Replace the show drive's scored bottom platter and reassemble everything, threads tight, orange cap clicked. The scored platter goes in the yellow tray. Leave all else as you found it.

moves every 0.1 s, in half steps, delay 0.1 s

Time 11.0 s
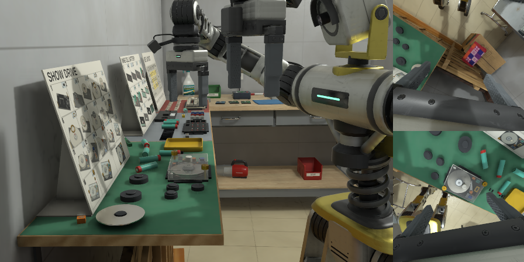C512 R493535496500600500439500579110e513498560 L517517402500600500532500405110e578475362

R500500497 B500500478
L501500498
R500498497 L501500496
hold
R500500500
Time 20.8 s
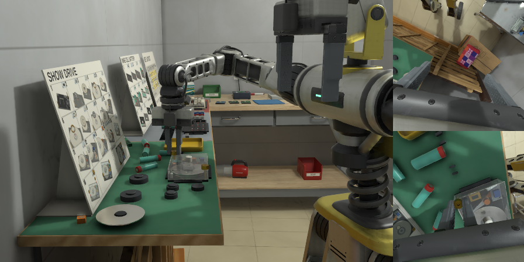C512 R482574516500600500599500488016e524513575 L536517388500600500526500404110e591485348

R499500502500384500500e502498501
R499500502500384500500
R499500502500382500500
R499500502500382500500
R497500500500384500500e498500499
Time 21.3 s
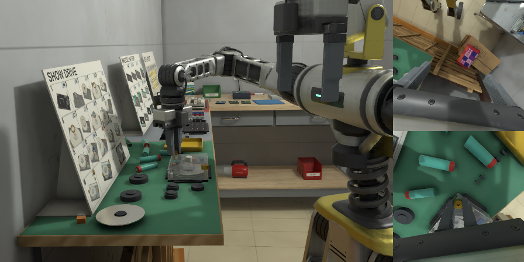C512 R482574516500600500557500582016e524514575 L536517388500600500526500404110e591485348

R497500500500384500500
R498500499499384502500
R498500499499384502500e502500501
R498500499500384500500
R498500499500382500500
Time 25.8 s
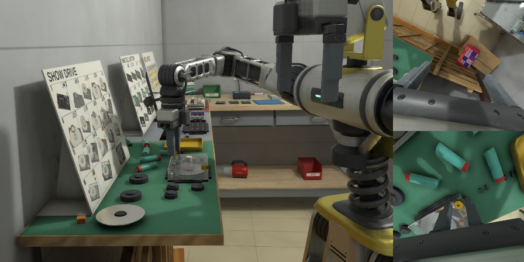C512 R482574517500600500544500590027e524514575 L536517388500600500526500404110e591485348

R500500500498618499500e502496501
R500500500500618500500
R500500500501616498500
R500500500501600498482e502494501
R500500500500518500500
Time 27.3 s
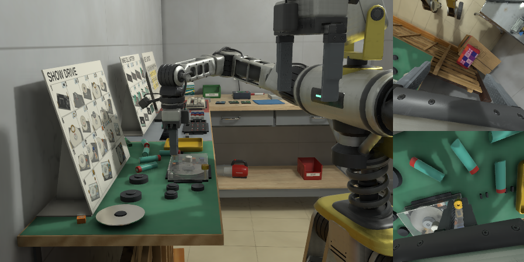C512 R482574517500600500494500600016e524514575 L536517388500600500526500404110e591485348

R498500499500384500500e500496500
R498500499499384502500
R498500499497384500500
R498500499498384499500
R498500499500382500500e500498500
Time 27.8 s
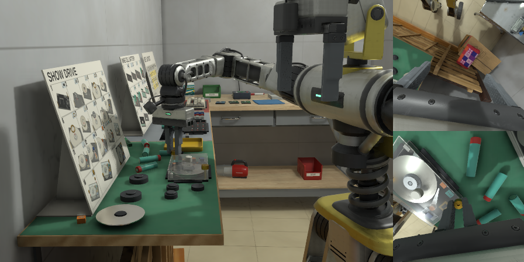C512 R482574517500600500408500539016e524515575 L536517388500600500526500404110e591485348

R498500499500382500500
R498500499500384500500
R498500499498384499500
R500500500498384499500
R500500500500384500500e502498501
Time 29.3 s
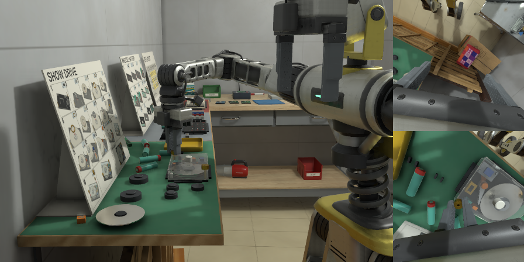C512 R482574516500600500571500429016e524517575 L536517388500600500526500404110e591485348

R500500500500550500500
R500500500500594500500
R500500500500612500500e502496501
R500500500500616500500
R500500500500618500500
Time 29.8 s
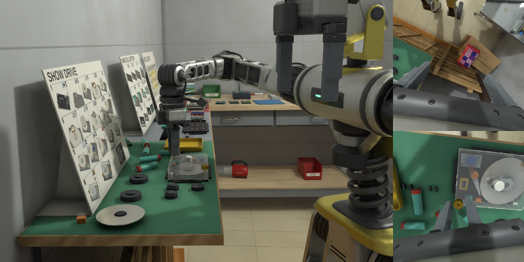C512 R482574516500600500530500405027e524517575 L536517388500600500526500403110e591485348

R500500500500618500500e500494497
R500500500500616500500
R500500500500616500500
R500500500500616500500
R500500500500616500500e498494496
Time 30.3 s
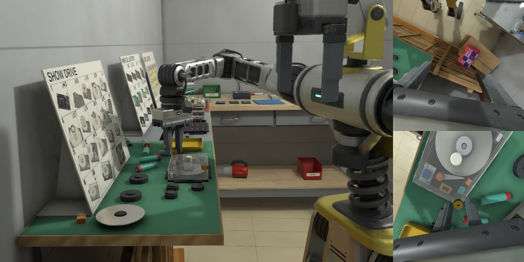C512 R482574517500600500420500440027e524516575 L536517388500600500526500404110e591485348

R500500500500618500500
R500498500500618500500
R500500500500616500500
R500500500500616500500e498494496
R500500500500618500500
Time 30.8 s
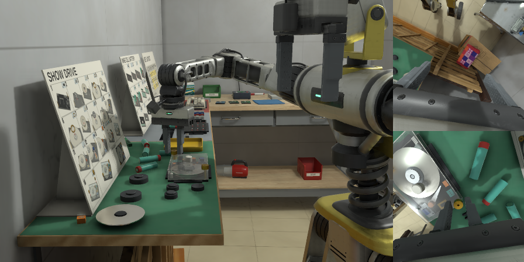C512 R481574516500600500411500545027e524516575 L536517388500600500526500404110e591485348

R500500500500618500500
R502502501501616498500e500496500
R500500500501616498500
R500500500500616500500
R500500500500616500500e503496502
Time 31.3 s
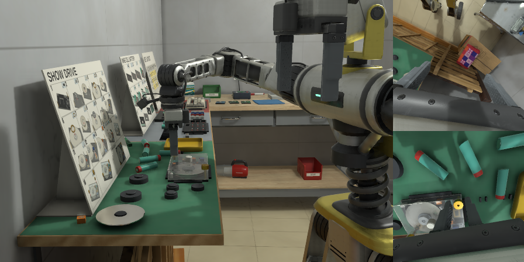C512 R482574517500600500491500600027e524514575 L536517388500600500526500403110e591485348

R500500500500618500500
R498498499502618501500
R500500500500616500500e500494497
R500500500500616500500
R500500500500618500500
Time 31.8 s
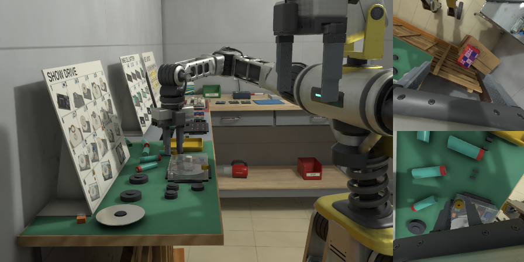C512 R481574517500600500591500542027e524513575 L536517388500600500526500404110e591485348

R500500500501600498482
R500500500500518500500
R500500500500430500500e502498501
R500500500500390500500
R500500500500384500500
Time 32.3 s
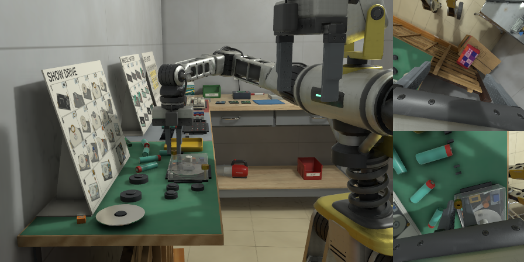C512 R482574516500600500600500505016e524513575 L536517388500600500526500404110e591485348

R500500500500384500500e500500500
R500500500500382500500
R500500500500382500500
R500500500498384499500
R500500500498384499500e500500500
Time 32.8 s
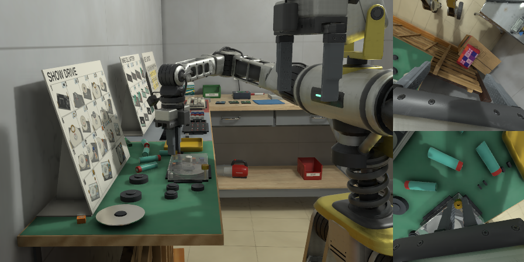C512 R482574517500600500539500592016e524514575 L536517388500600500526500404110e591485348

R500500500500384500500
R498500499499384502500
R498500499500384500500
R498500499500382500500e500498500
R498500499498382499500
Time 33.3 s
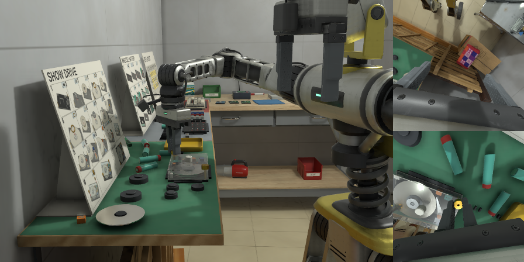C512 R482574517500600500435500576016e524515575 L536517388500600500526500404110e591485348

R500500500498384499500
R500500500497384500500
R500500500499384502500e503502502
R498500499500384500500
R498500499500382500500
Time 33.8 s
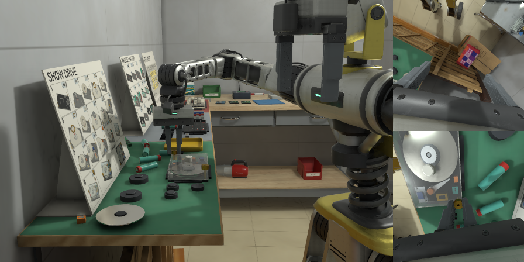C512 R482574517500600500403500475016e524516575 L536517388500600500526500404110e591485348

R500500500500382500500e500500500
R500500500500384500500
R500500500500384500500
R500500500500384500500e500500500
R500500500500384500500
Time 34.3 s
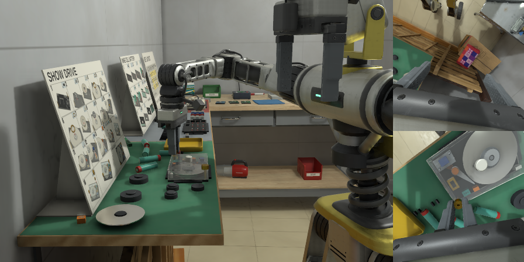C512 R482574517500600500480500402016e524517575 L536517388500600500526500404110e591485348

R500500500500382500500
R500500500500390500500
R500500500500432500500
hold
hold
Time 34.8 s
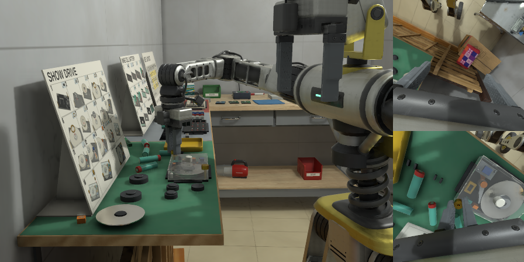C512 R482574516500600500569500428016e524517575 L536517388500600500526500404110e591485348

hold
R500500500500546500511e500490497
R500500500500594500500
R500500500500610500500
R500500500500610500500
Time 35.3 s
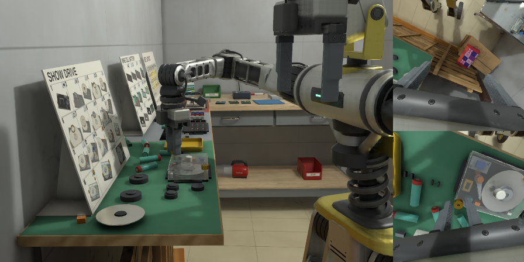C512 R482573516500600500541500409027e524516575 L536517388500600500526500404110e591485348

R500500500500610500500
R500500500500610500500e502496501
R500500500500610500500
R500500500500610500500
R500500500500610500500e500492497
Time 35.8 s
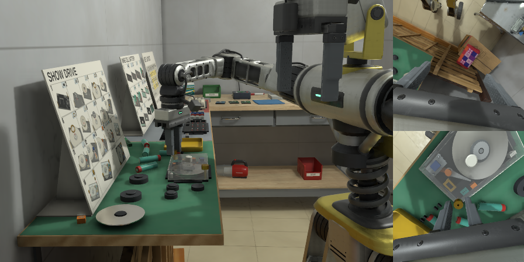C512 R482573516500600500441500419027e524516575 L536517388500600500526500403110e591485348

R500500500500610500500
R500500500500610500500
R500500500500610500500
R500500500500610500500
R500500500500610500500e500492497
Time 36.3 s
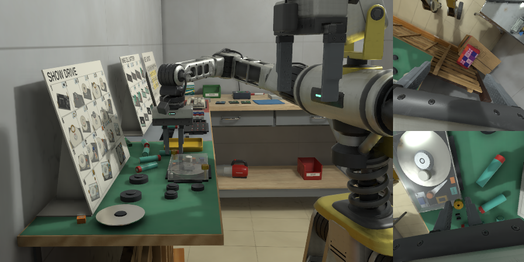C512 R482574516500600500401500511027e524515575 L536517388500600500526500404110e591485348

R500500500500610500500
R500500500500610500500
R500500500500610500500
R500500500502610501500e502496501
R500500500500610500500
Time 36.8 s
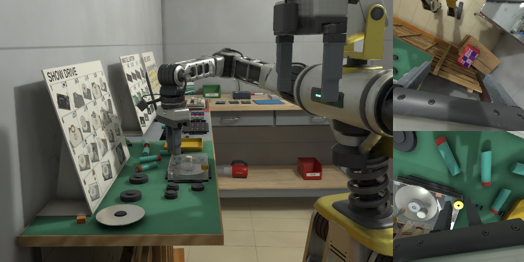C512 R482574516500600500461500592027e524515575 L536517388500600500526500404110e591485348

R500500500500594500482
R500500500500516500500
R500500500500432500500e500498500
R500500500500396500500
R500500500500390500500
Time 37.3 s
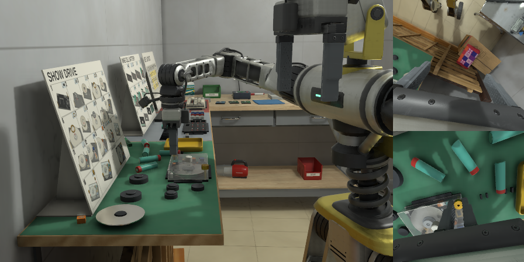C512 R482574517500600500495500600016e524515575 L536517388500600500526500403110e591485348

R500500500500390500500e500500500
R500500500500390500500
R500500500500390500500
R500500500500390500500
R500500500500388500500e500498500
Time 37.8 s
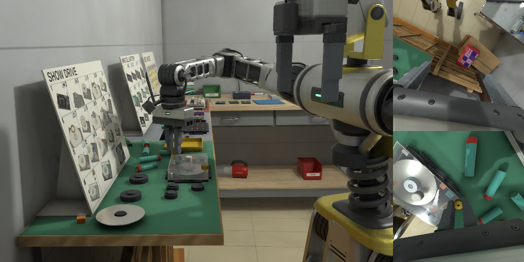C512 R482573516500600500411500545016e524515575 L536517388500600500526500404110e591485348

R500500500500388500500
R500500500500390500500
R500500500500390500500
R500500500500390500500e502498501
R500500500500390500500
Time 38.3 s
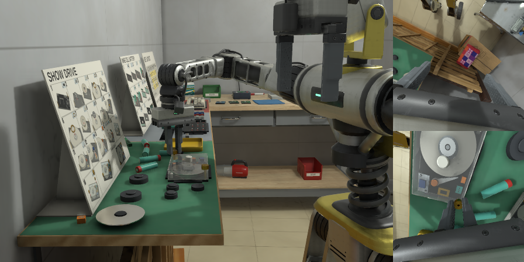C512 R482573516500600500412500453016e524516575 L536517388500600500526500404110e591485348

R500500500500390500500
R500500500500390500500
R498500499500390500500e500498500
R500500500500390500500
R500500500500390500500
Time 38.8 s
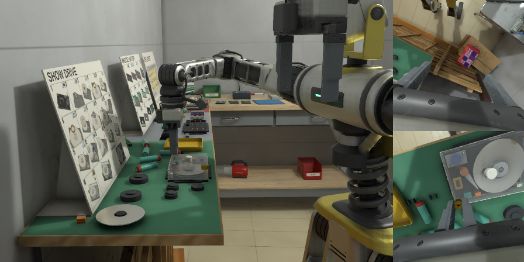C512 R482573516500600500507500400016e524516575 L536517388500600500526500404110e591485348

R500500500500396500500
R500496500500436500500
R500492500500478500500
hold
hold
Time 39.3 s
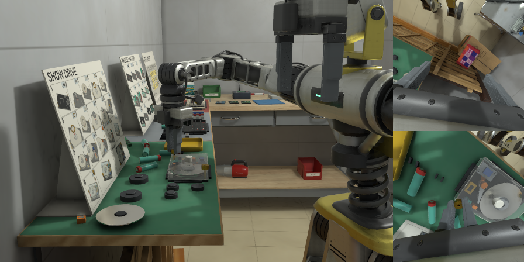C512 R482573516500600500571500429016e524517575 L536517388500600500526500404110e591485348

hold
R499486502500546500500e501490498
R498474503500592500500e503486500
R497476508500608500500e503490500
R496486515500608500500e508500506
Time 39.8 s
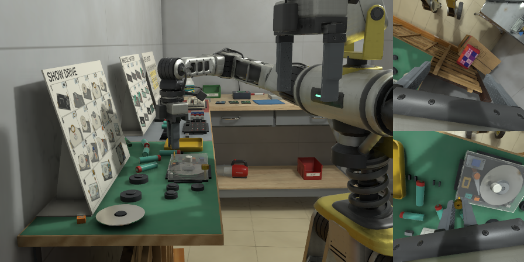C512 R481569517500600500533500406016e524515575 L536517388500600500526500403110e591485348

R493494522500608500500e511502508
R493498527500608500500e513502510
R491500528500608500500
R493502527500608500500
R492506524500608500500
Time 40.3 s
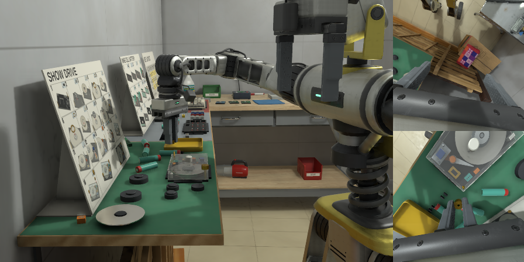C512 R479568524500600500436500424016e527516577 L536517388500600500526500404110e591485348

R493510520500608500500
R496516515500608500500e508504506
R497520510500608500500e506502505
R498524506500608500500e502504501
R499532502500606500500e500504500
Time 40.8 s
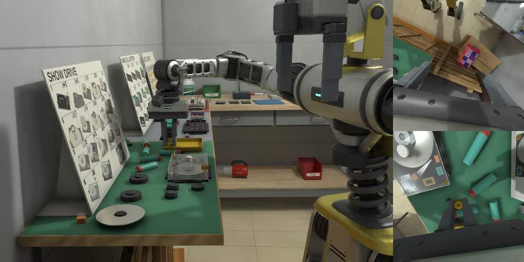C512 R478572528500600500401500517016e529518579 L536517388500600500526500404110e591485348

R500538500500584500500
R501538498502558501500
R500534500500532500500
R500524500
R500512500
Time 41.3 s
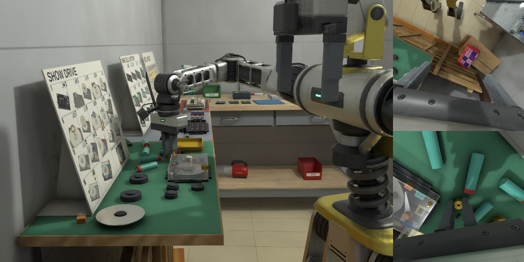C512 R478581528500600500427500568016e529519579 L536517388500600500526500404110e591485348

hold
hold
R500500500500500500511
hold
hold
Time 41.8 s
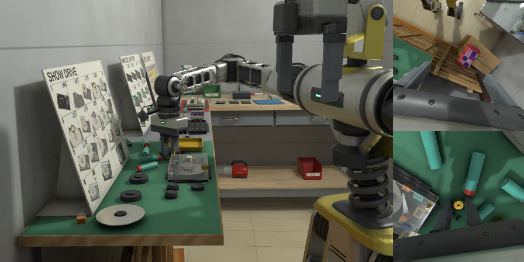C512 R478582528500600500427500568027e529520579 L536517388500600500526500404110e591485348

hold
R500486500500504500500
R500460500500512500500
R501444498500528500500
R502442497500550500500
R508456486501562498503
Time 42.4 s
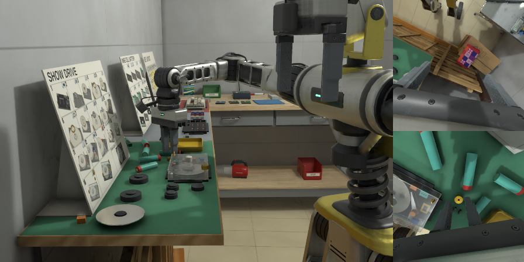C512 R478575528500600499435500576027e529519579 L536517388500600500526500404110e591485348

R517476468501562498500
R528490446500564500500e484478485
R539498424500576500500
R547500410500588500500
R550500405500592500500
